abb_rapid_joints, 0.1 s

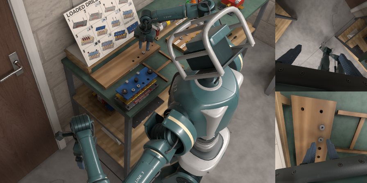R joints 94 55 -110 87 -86 74 -70, 500 -340 71, -1 1 -100, -98 -18 1, 30. L joints 133 95 -122 129 -86 100 -121, 302 382 186, 0 0 -100, 39 -92 0, 110. Torso joints 437. Base. Camera -129 747 1286, 31 -52 -79, -83 -56 4
T_ROB_R: MoveAbsJ [94.4,54.8,-109.8,86.5,-85.7,74.2,-69.9], vmax, fine, tool0;
T_ROB_R: g_MoveTo 30.0;
T_ROB_L: MoveAbsJ [133.1,94.5,-122.4,129.2,-85.8,100.2,-120.9], vmax, fine, tool0;
T_ROB_L: g_MoveTo 110.0;
Set_torso [437.3];
Set_base [0.0,0.0,0.0];

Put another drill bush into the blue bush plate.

T_ROB_R: MoveAbsJ [93.8,54.7,-109.9,86.3,-86.0,73.6,-69.9], vmax, fine, tool0;
Set_base [-0.1,-0.1,0.0];
